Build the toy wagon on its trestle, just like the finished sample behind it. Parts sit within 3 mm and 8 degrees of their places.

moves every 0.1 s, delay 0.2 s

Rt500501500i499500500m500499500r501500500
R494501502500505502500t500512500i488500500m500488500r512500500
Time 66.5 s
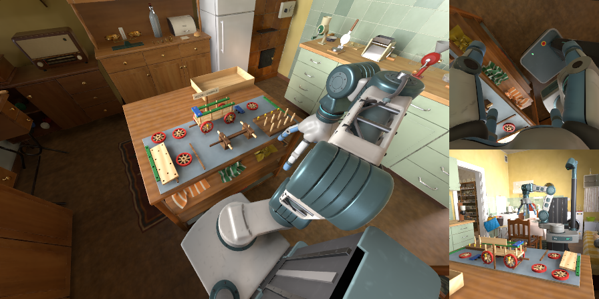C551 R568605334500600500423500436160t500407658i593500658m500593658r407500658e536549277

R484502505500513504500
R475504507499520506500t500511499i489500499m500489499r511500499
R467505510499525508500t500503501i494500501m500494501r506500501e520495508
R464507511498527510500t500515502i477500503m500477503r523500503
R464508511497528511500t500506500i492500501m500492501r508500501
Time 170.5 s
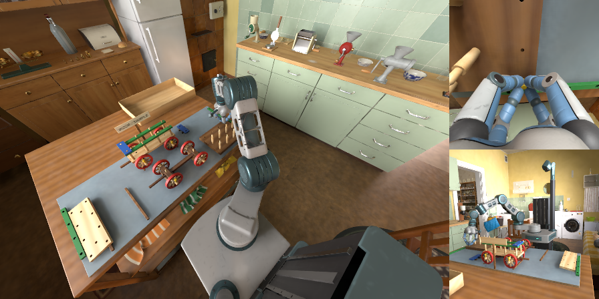C551 R498661443508597521496479598009t500486658i513500658m500514658r485500658e510567367

Ri487500493r511500494
hold
hold
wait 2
R501500500
hold
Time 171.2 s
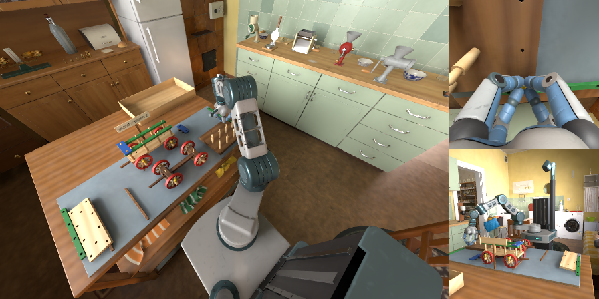C551 R498661443508597521496479598006t500488658i512500658m500513658r486500657e510567367

hold
hold
R501483500
R499468499
R490466490501500501500
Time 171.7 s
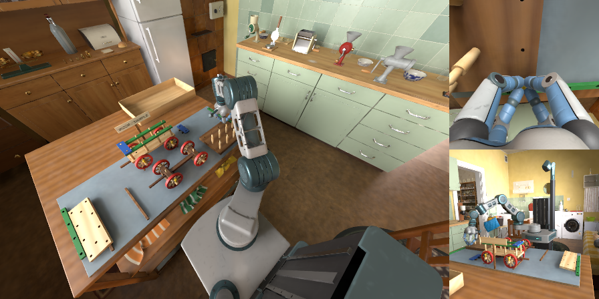C551 R498659443508597521496479598006t500488658i512500657m500513658r486500657e511566366

R480474479501500501500
R472478468502500501500e498483471
R467480460503500501500e499482466
R468483454503500502500
R470487451502500502500
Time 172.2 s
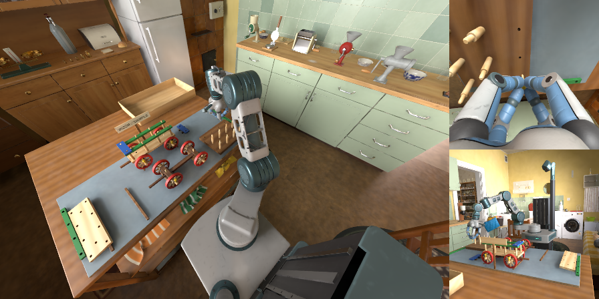C551 R487644431506597525496475597006t500488658i512500657m500513658r486500657e510557353

R475491448502501502500
R478492446502500503500
R482492443502500503500
R486493442502500503500
R490495442502500503500
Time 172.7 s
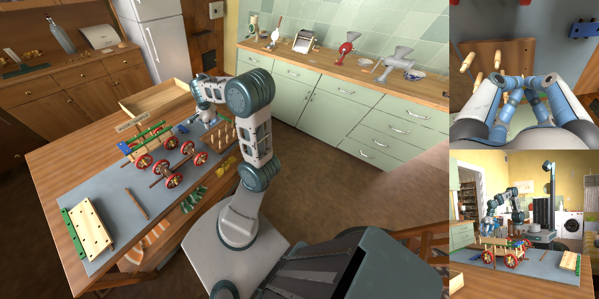C551 R474639404502595531498470595006t500488658i512500657m500513658r486500657e515548333

R494497442502500504500
R499498441502500504500
R502500441501499504500
R505506446501499504500e533502489
R506512454501499504500e525501492
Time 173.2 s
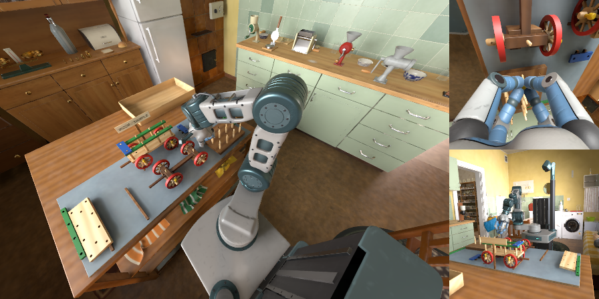C551 R472637373495593536500464593006t500488658i512500657m500513658r486500657e531546319

R504518470e507499493
R499521486499500501500e493498495
R498515496
hold
hold
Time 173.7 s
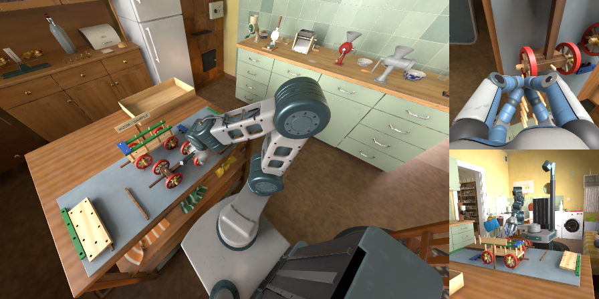C551 R473645360492592537501463593006t500488658i512500657m500513658r486500657e535546317

R500500500
hold
R499502500
R497506501501500500500
R497508502
R498506502501500501500
